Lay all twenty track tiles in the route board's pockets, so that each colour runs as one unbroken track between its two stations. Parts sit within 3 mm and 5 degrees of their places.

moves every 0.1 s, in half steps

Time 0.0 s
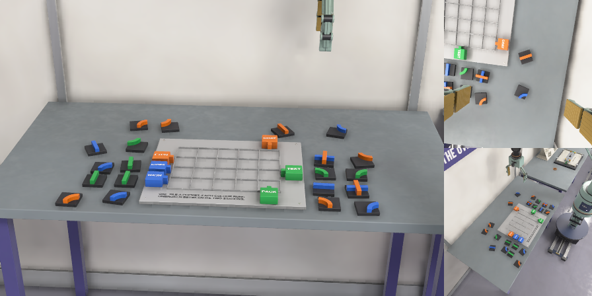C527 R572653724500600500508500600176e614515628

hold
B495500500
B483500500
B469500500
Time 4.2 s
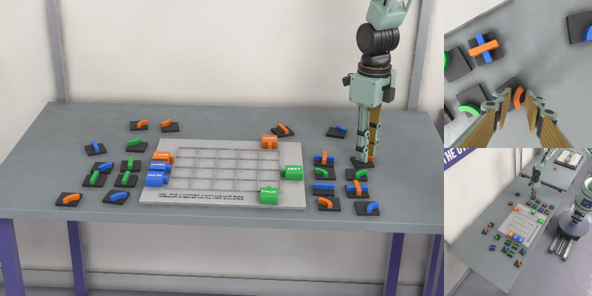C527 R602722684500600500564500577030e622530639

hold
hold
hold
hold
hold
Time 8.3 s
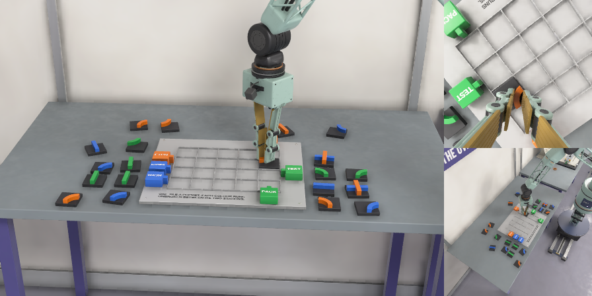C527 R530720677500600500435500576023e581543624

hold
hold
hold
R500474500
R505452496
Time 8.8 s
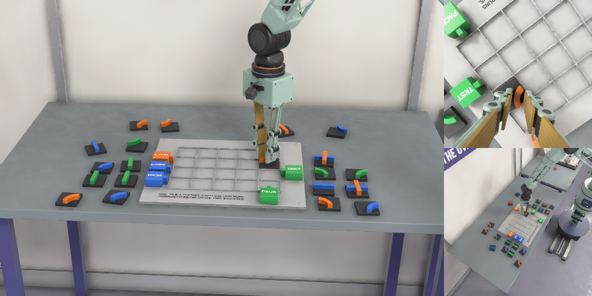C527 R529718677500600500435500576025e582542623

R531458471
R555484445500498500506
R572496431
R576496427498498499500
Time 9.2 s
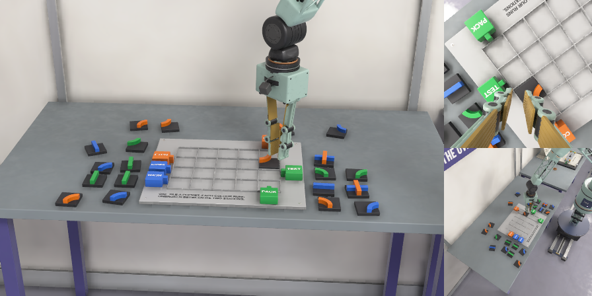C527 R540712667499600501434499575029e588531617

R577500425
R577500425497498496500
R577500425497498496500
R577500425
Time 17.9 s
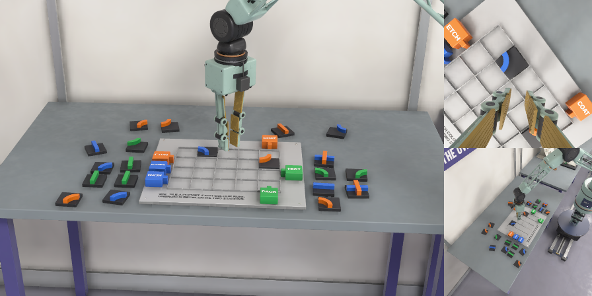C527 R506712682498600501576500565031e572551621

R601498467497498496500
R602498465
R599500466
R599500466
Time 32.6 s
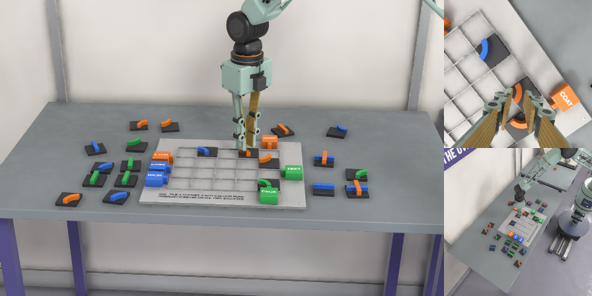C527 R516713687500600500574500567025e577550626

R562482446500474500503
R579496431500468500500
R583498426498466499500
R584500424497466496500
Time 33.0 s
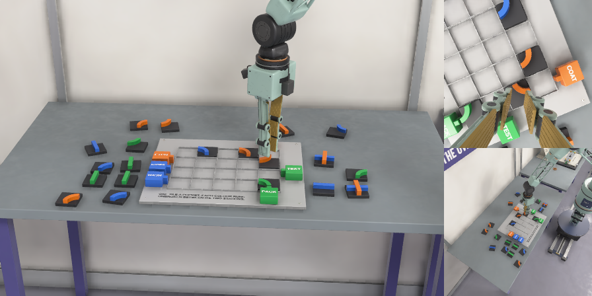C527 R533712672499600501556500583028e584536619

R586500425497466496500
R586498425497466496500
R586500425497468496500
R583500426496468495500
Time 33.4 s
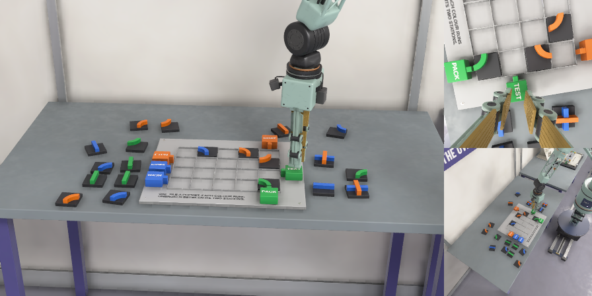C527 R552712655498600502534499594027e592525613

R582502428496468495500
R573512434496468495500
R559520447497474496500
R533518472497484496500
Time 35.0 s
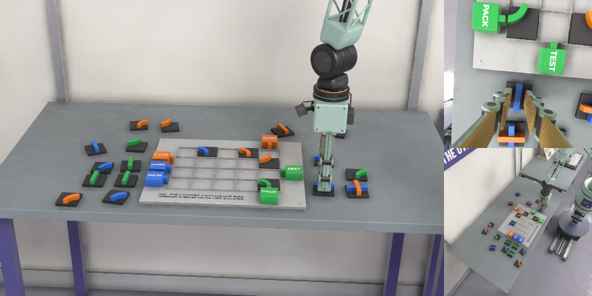C527 R566722642500600500512500599028e593526614

hold
hold
hold
hold
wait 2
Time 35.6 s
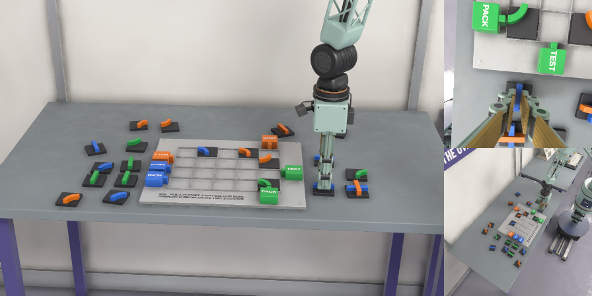C527 R566722642500600500512500599011e593526614

R500466500
R494434499
R464432499
R427460505498498499500
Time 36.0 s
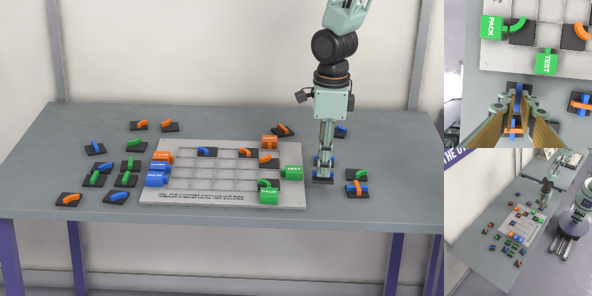C527 R563711642499600501512499599011e596519608

R403482508
R397494507
R395502506501498503500
R393502506
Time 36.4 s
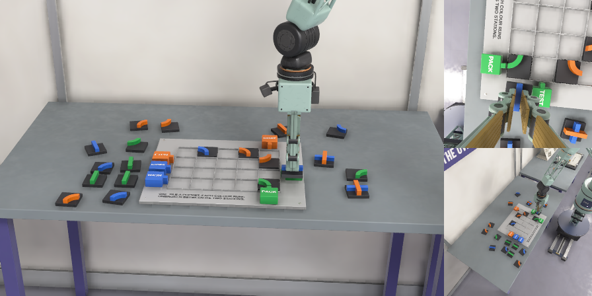C527 R542709644502600499511500599011e586523604

R395502506
R395502506
R396502505502498505500
R396500505
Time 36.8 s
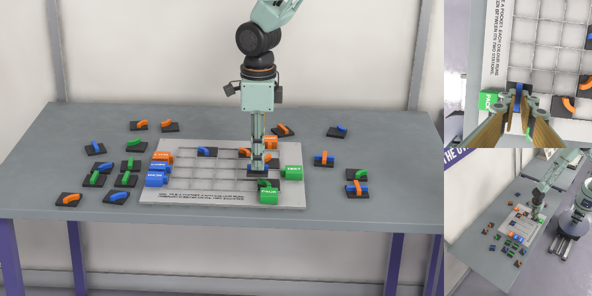C527 R519709645502600500510500600011e575531602

R395500506
R397502507501498503500
R395502506
R395502506
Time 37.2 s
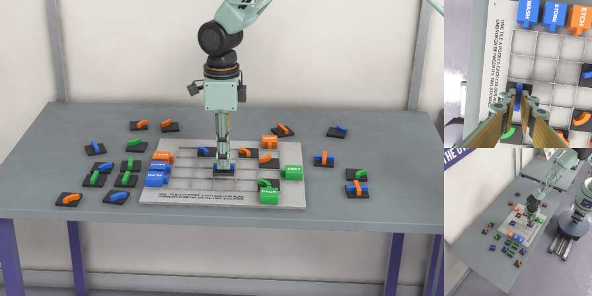C527 R497709647502600500509500600011e564541601

R397502507502498505500
R400504507
R410512505
R426516504
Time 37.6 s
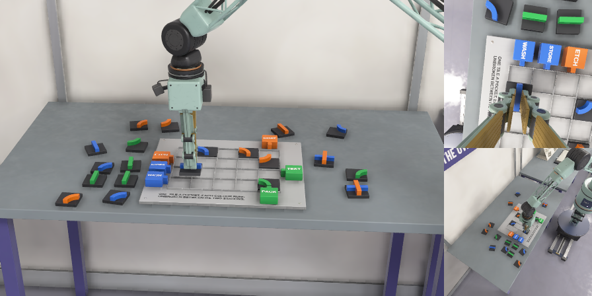C527 R475710648502600500508500600011e554554600

R458514503
hold
R502500501
hold
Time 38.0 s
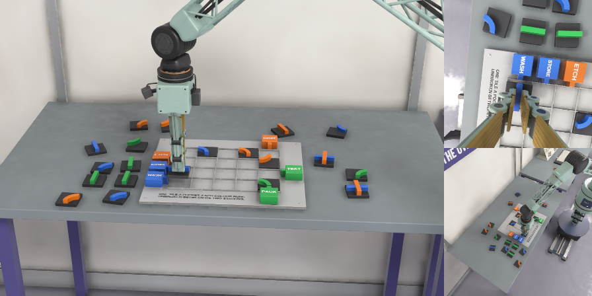C527 R470711648500600500508500600011e552557600

hold
hold
R500520500
R500540500
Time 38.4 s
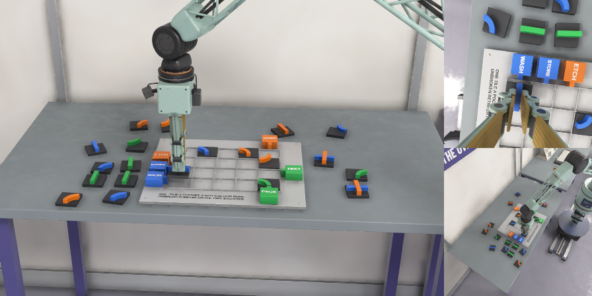C527 R470713649500600500508500600011e551558600

R500542500
R500524500
R500510500
R500506500500500500514
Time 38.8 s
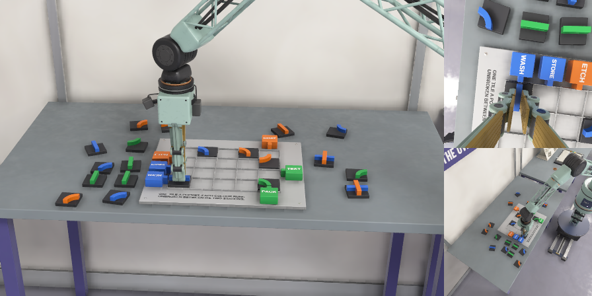C527 R470719649500600500508500600011e550561601

R500502500500500500509
hold
hold
hold
hold
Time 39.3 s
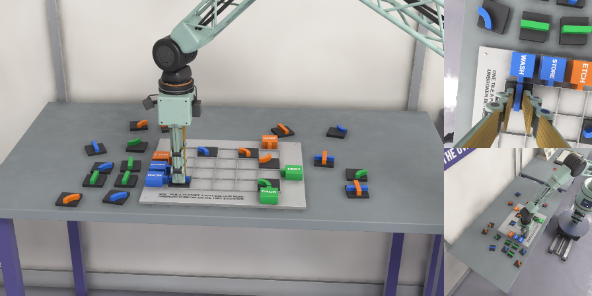C527 R470719649500600500508500600020e550562601

R500476500
R496454498500496500500
R472458485500484500500
R442484472498474499511
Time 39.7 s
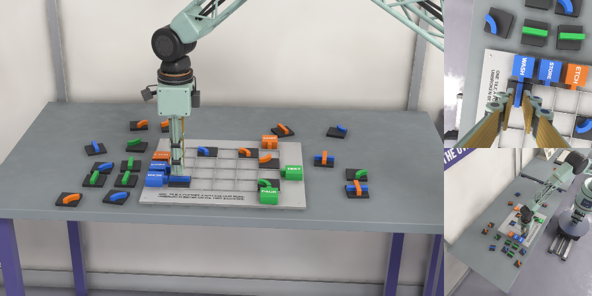C527 R468712648499600500503500600020e551558599

R426502464499468497500
R423502462500466500500
R421502461501466503500
R420504463501466503500
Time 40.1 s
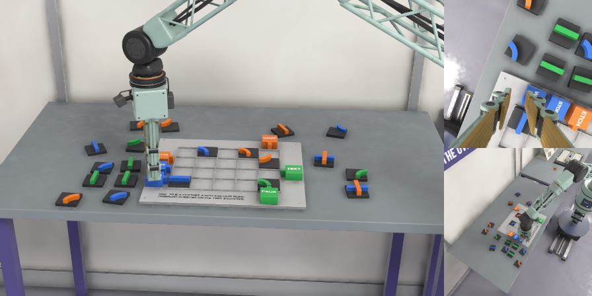C527 R451712640501600500478500598031e542568594

R423502462501466503500
R425504463499466502500
R432514467499468502500
R443524475501474503500
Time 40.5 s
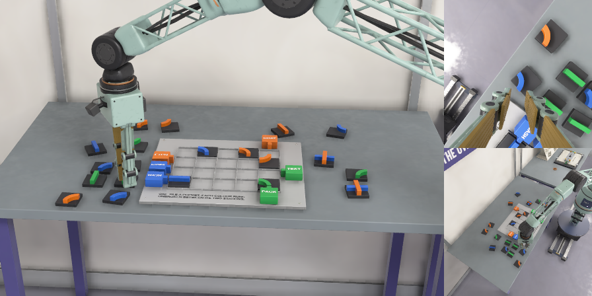C527 R436713632502600500455501589031e533581589

R467518485500486504500
hold
hold
hold
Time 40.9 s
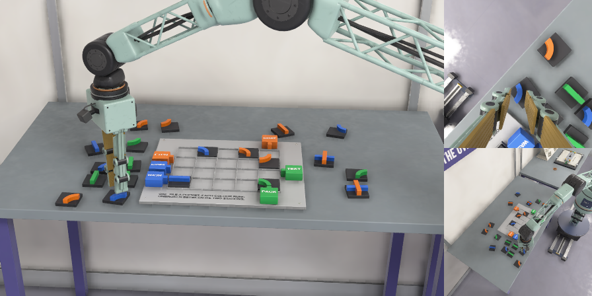C527 R431715630500600500449500586031e532585588

R500502500
hold
R499512502
R499532502
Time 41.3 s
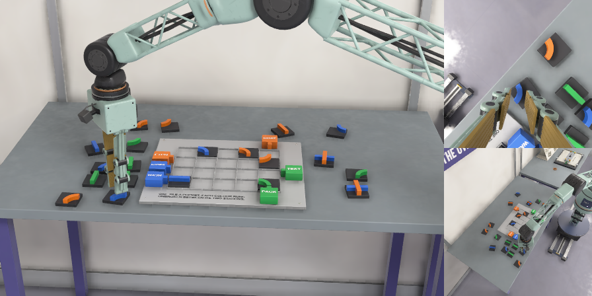C527 R431715630500600500449500586031e532585588

R499540502
R500528500
R500510500
hold
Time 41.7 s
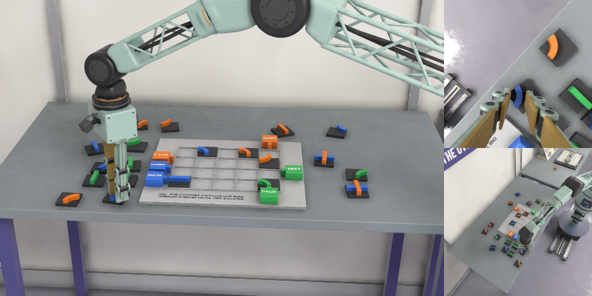C527 R431722630500600500449500586031e530589589

hold
hold
R498500499500500500469
hold
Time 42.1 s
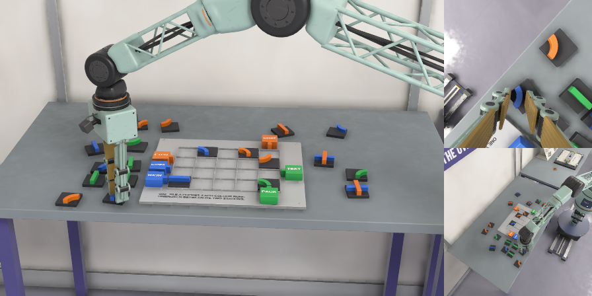C527 R431722630500600500449500586031e530589589

R500500500
hold
hold
hold
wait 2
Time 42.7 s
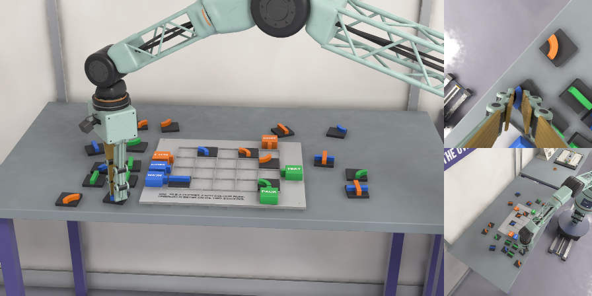C527 R431722630500600500449500586016e530589589

R500464500
R505432503500502500500
R532430512500516500500
R560460522501532498500
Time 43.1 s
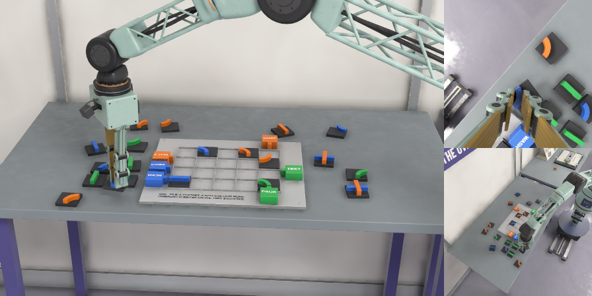C527 R434711631499600501454499589016e534580588

R579482530498538499500
R584490534498538499500
R585500535497538496500
R584500533498540495500
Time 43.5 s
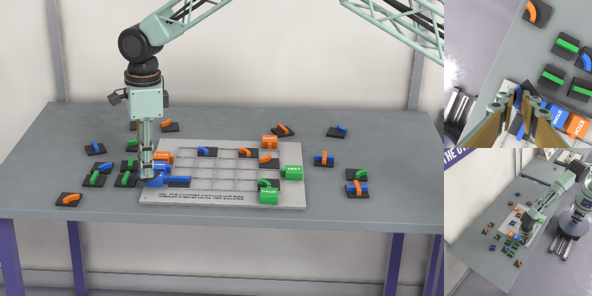C527 R451710638498600500481500598016e544564593

R584498533500540496500
R584500534500538496500
R585498535499538497500
R584498533499538497500
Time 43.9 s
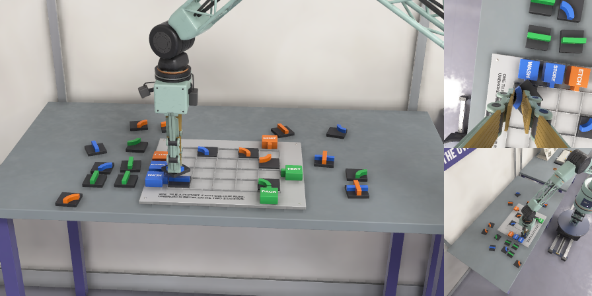C527 R467709645499600500507500600016e553554598

R575498530499536497500
R560500524500534496500
R534500513498546495500
R512500504500562496500
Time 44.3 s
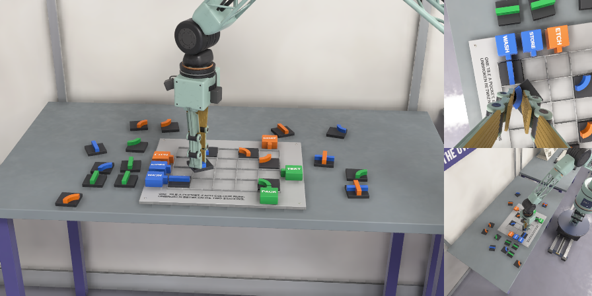C527 R483709650499600500541501591016e559548602

R500502500499572497500
R498502499501576498500
R500500500500578500500
R500498500500580500500
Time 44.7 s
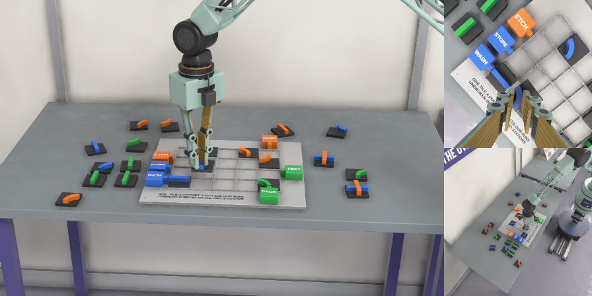C527 R483709650500600500584500555016e559549602

R500500500500580500500
R498500499500580500500
R500500500500580500500
R500500500500578500500
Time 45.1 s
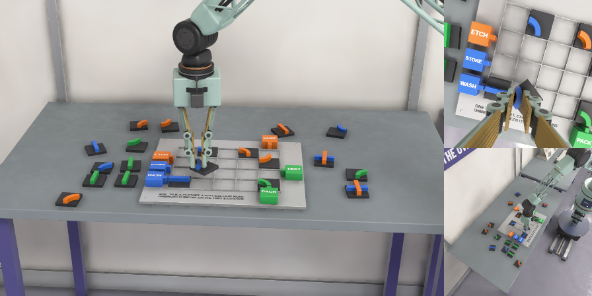C527 R483709650500600500600500497016e559549602

R500500500500580500500
R500500500500578500500
R500498500500572500500
R500504500500560500500
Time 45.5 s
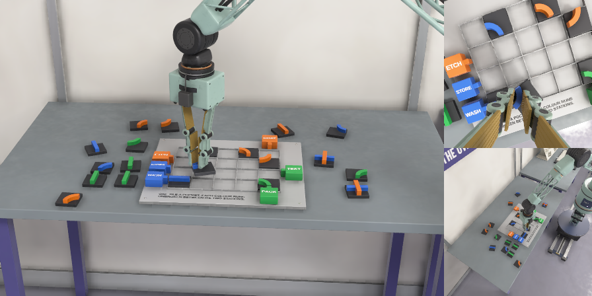C527 R483709650500600500581500442016e559549602

R500512500500546500500
R500516500500530500500
hold
R500500500502502501500
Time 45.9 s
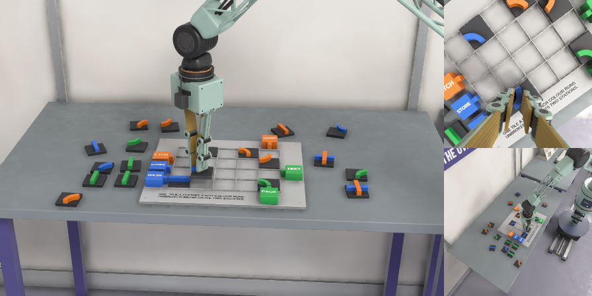C527 R483712650500600500565500424016e558550602

R500498500
R500500500500500500500
R500510500
R497528501
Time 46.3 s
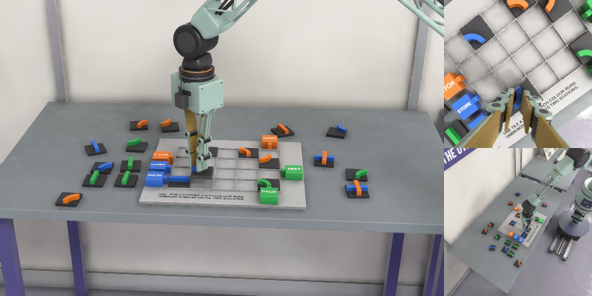C527 R483712650500600500565500424016e558550602

R497540501
R497534501
R500518500
R500508500
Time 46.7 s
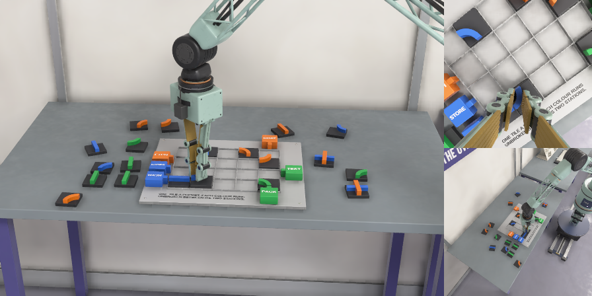C527 R482719651500600500565500424016e555555604

R500504500500502500515
R500500500500502500508
hold
hold
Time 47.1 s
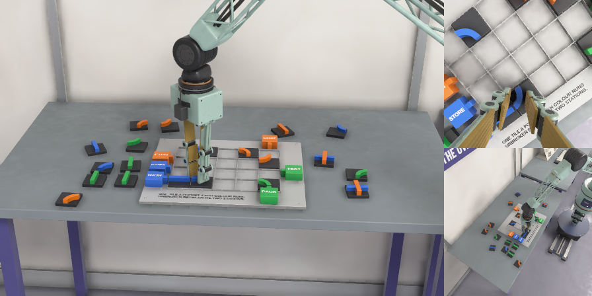C527 R482719651500600500565500424031e555555604

hold
hold
hold
hold
R500476500
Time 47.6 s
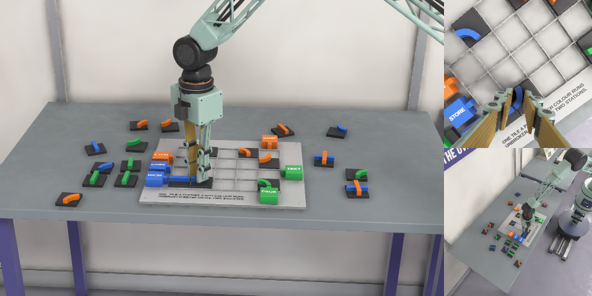C527 R482719651500600500565500424025e555555604

R496454500500496500500
R470458502500484500500
R441484505500472500503
R423500505499466497500
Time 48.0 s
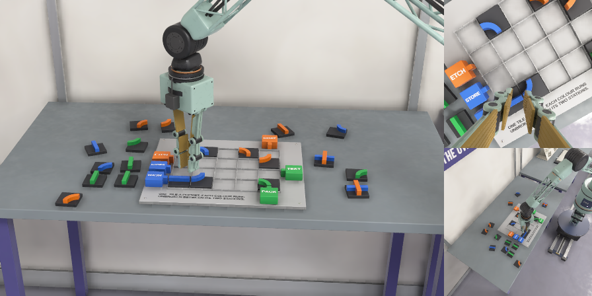C527 R474712651500600500575500434025e555554602

R419500505500464500500
R418502507502464501500
R419504508501466503500
R418504507501466503500
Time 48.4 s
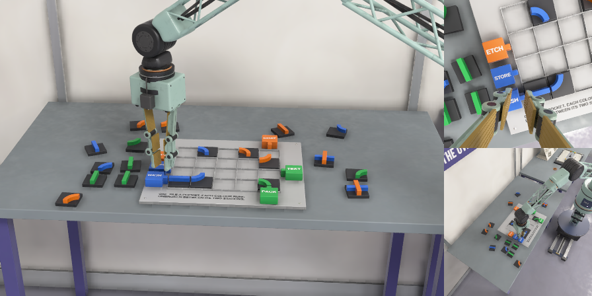C527 R457712653502600499590498455028e546568602

R417504509501464503500
R416502506501464503500
R419506508500466504500
R427516507502468505500
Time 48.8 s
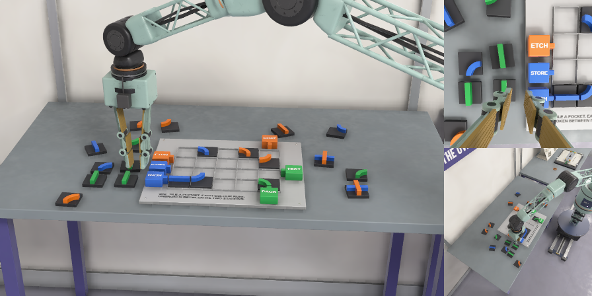C527 R439712654502600499598498480028e537587602

R441526505502472505500
R465520502503484504500
hold
hold
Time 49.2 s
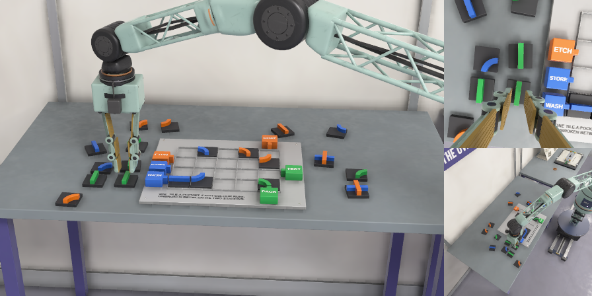C527 R433715655501600500600499491028e533600602

hold
R500502500499500502500
hold
R499512502
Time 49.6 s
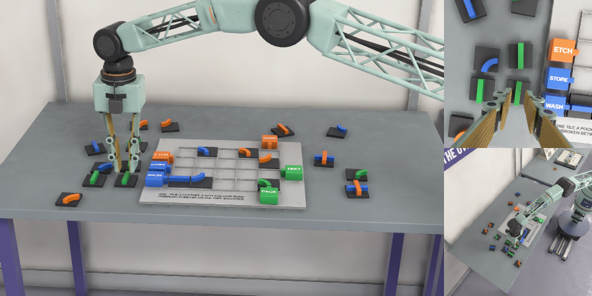C527 R433715655500600500600500490028e534598602

R498534499
R498542499
R500528500
R500510500
